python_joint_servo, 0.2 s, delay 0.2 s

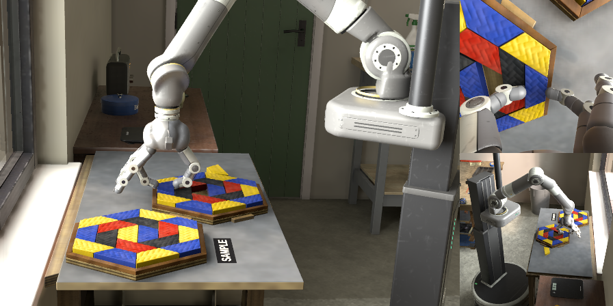R joints -16 48 25 102 -43 43 20, 507 317 885, 0 0 -100, 88 48 0, 33, tips 0 -31 158, 30 113 166, 0 26 160, -30 113 166. Torso joints 836. Base. Camera -270 1809 1465, 36 -89 -28, -92 -39 5
arm.servo_j([-0.271, 0.833, 0.442, 1.789, -0.746, 0.746, 0.348])
arm.gripper.move(0.033)
arm.move_thumb(0.000, -0.031, 0.158)
arm.move_index(0.030, 0.113, 0.166)
arm.move_middle(0.000, 0.026, 0.160)
arm.move_ring(-0.030, 0.113, 0.166)
torso.move(0.836)
base.move(0.000, 0.000, 0.000)

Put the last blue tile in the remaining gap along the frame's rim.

arm.servo_j([-0.272, 0.836, 0.440, 1.788, -0.747, 0.742, 0.349])
arm.gripper.move(0.042)
arm.move_thumb(0.000, -0.034, 0.158)
arm.move_index(0.030, 0.118, 0.162)
arm.move_middle(0.000, 0.032, 0.160)
arm.move_ring(-0.030, 0.119, 0.162)
